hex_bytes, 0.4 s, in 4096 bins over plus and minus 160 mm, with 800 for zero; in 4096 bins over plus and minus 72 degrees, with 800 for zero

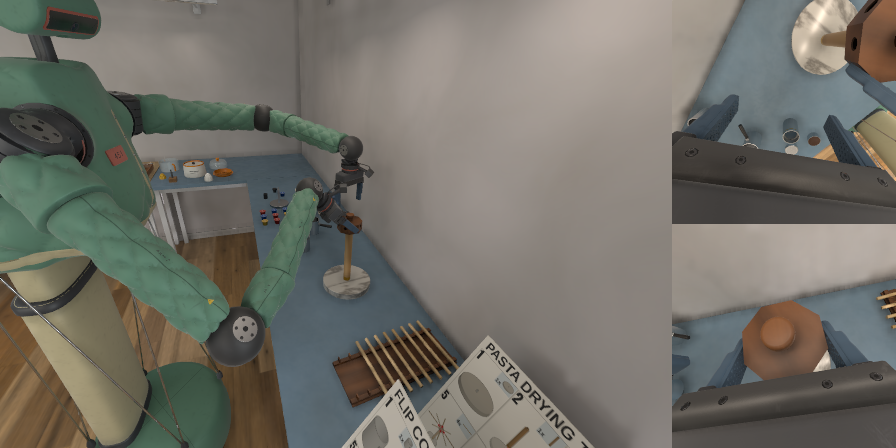R 65 515 955, 68 69 24, 34 0 -94, 84. L 63 484 1094, 0 100 0, -73 0 -68, 107. Base. Camera 789, 1 48 88, 100 -3 0

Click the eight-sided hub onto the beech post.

7D980182D800800800547806802800800800800081800800800
